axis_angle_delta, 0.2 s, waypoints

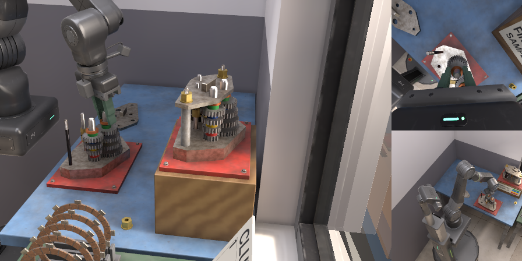R 427 -171 129, 12 16 -98, 80 -60 0, 29. Base. Camera 748 -1104 566, -10 90 -44, 99 12 3

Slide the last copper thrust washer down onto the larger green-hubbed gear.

position: 0.0 -0.1 -0.4; rotation: -0.90 -0.44 0.01 0.1; gripper: 0.0
base: 0.0 0.0 0.0
